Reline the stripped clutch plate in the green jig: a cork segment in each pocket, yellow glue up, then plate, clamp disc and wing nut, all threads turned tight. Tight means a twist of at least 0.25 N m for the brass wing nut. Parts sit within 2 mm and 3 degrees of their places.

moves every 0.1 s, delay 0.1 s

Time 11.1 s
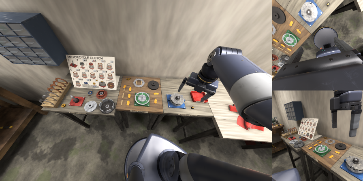C555 R575604318501600500585499447110e549523240

hold
R500500499 B500503504
B500510516
B501520531
B501530545
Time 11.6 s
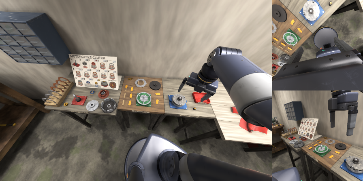C555 R575605318501600500585499447110e549523241

B500536555
B500541563
B500545569
B499546570
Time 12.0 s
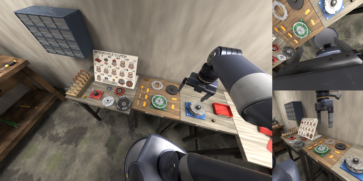C555 R575605318501600500585499447110e549523240

B499543567
B500539560
B500534552
B500525539
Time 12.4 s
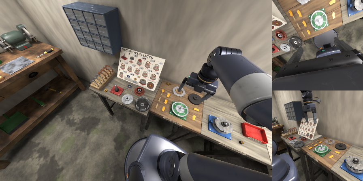C555 R575605317501600500585499447110e550523240

R502499498 B500516526
hold
hold
hold
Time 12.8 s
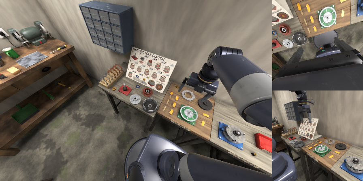C555 R575604317501600500585499447110e550523240

hold
hold
R500509500500500500460
R500521501500500500460
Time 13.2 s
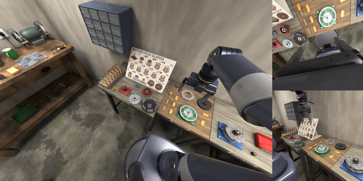C555 R575606318501600500585499447104e550523241

R500536503500500500460
R499548504500500500460
R498553505500500500460
R498556505501500500460
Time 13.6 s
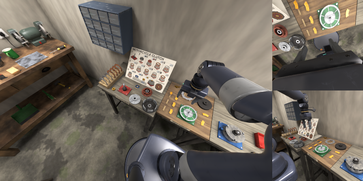C555 R574626320501600499585499447068e553524251

R499556504501500501465
R499556503
R499555503
R499552503
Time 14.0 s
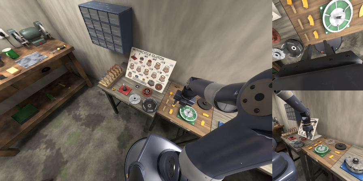C555 R573651322500600500585500447033e558529268

R500544501
R500534500
R500523500
R500513499
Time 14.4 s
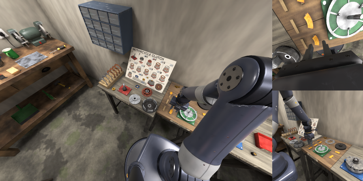C555 R573667323500600500585500447033e561536281

R500505499
R500502499
hold
R501500499
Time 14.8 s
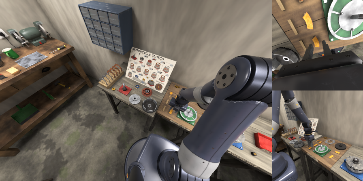C555 R573669323500600500585500447033e562537283

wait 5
R500499499
hold
hold
R497506500500499500500
R495512501500498500500
R496513501
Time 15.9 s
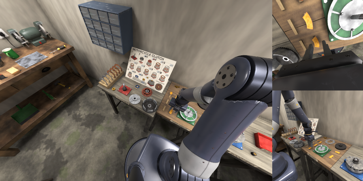C555 R572671323500600500586500448033e562538285

R499510500
R501506500
R501503500
R500501499
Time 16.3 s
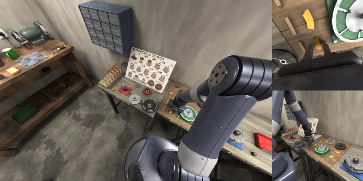C555 R572675323500600500586500449033e562540288

hold
hold
R500499499500500500483
hold
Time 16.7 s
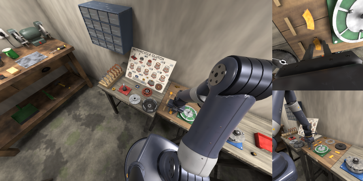C555 R572675323500600500586500449028e562540288

hold
hold
hold
hold
R502489499500504500500
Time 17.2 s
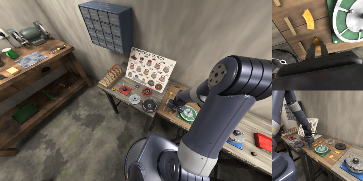C555 R572675323500600500586500449020e562540288

R507477496500510500500
R521469489500524500500
R535469481500538500500
R547479475500544500500
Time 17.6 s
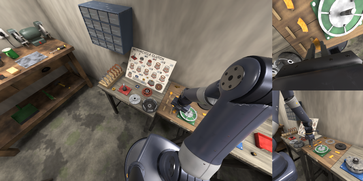C555 R581663319500600500563500422020e564533276

R552492473500544500500
R548503475499540500500
R539509479499533499500
R526511486500522499500
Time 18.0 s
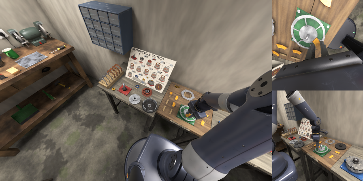C555 R601663308499600500507500400020e574534271

R513510493500511499500
R504507497
R501504499500501500500
hold
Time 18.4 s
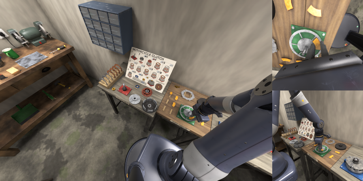C555 R604666306500600500497500400020e577535272

hold
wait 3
R498504501
R496507501500500499500
R497507501
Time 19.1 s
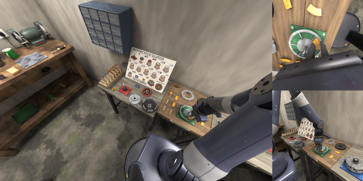C555 R603668307500600500497500400020e577536274

R499506500
R500504500
R500502500
hold
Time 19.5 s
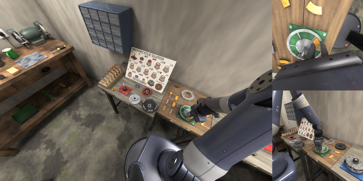C555 R603670307501600500497500400020e578537275

R500500499500500500510
R500500499500500500507
hold
hold
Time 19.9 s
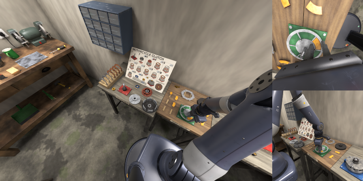C555 R603670307501600500497500400027e578537275

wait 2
R500488499
R502476500500501500506
R514467504500506500500
R530465508500511500500
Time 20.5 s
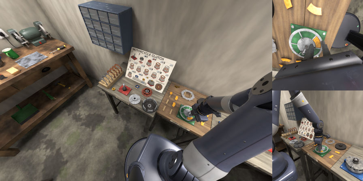C555 R604663307501600500495500400033e575533270

R545477511500514501500
R554494514500515501500
R557509515500516500500
R554518513500517500500
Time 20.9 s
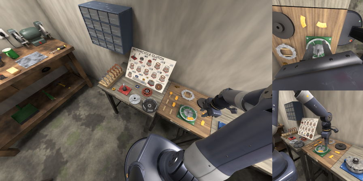C555 R625656313500600500473500404033e585538272

R540528509500515500500
R524534505500511499500
R510527503500506499500
R502516501500503499500
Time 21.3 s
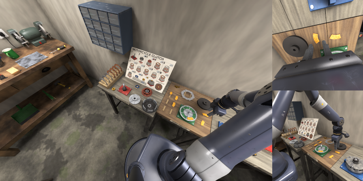C555 R640668316499600500455499411033e596549279

R500508499
R499504499
hold
hold
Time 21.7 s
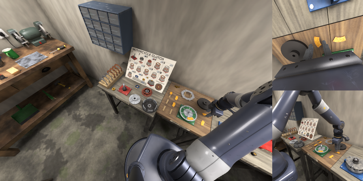C555 R640672316500600500453500412033e597550280

hold
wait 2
R501505499501499500500
R501511499
R501511499500499500500
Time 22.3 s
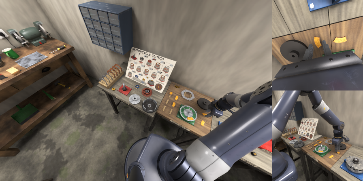C555 R640674316500600500454500411033e598552280

R501508499
R500504499
R499502499
hold
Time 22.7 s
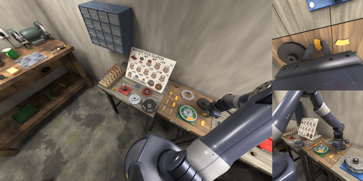C555 R641677316500600500455500411033e599553281

hold
R500499499500500500483
hold
hold
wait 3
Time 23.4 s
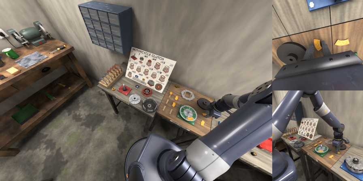C555 R641677316500600500455500411021e599553281

hold
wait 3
R499490500
R496479501500498500500
R486468504500493500500
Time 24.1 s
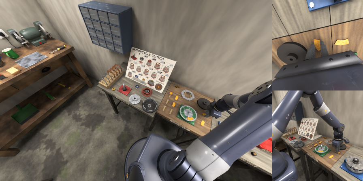C555 R640674316500600500455500411020e597551280

R474462508500488500500
R460469513500486500500
R451483516500486500500
R448495518500486500500
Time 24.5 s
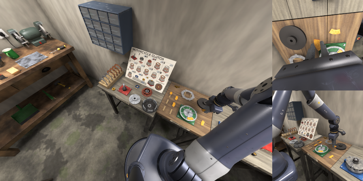C555 R627661321501600500472500404020e584541278

R450503517500486501500
R458510514500488501500
R469514510500491501500
R482513505500494500500
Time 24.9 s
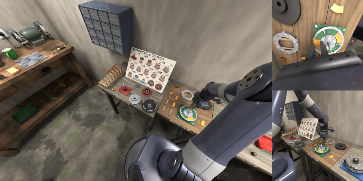C555 R607663328501600500491500400020e577541283

R493510501
R498506500
R500503499
hold
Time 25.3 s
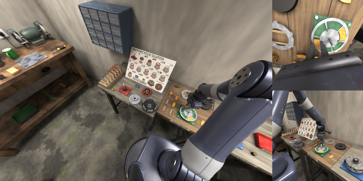C555 R604667329501600500494500400020e577542285

R500500499
hold
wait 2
R501504500
R501507500
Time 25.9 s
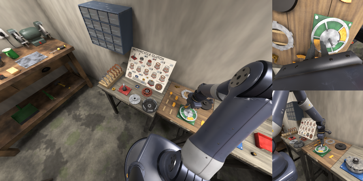C555 R604668330501600500494500400020e577543285

R501506500500499500500
R501503499
hold
R500500499500500500510
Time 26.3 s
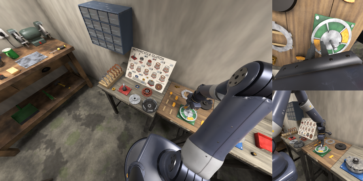C555 R604670330501600500495500400020e578544286

R500500499500500500507
hold
hold
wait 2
R499489501501499500500
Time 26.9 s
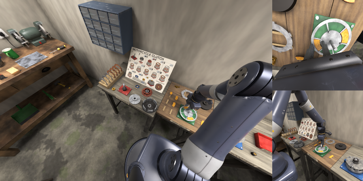C555 R604670330501600499495500400027e578544286

R497478505501495500506
R491474518500478500500
R483477532500461501500
R479488542500453501500
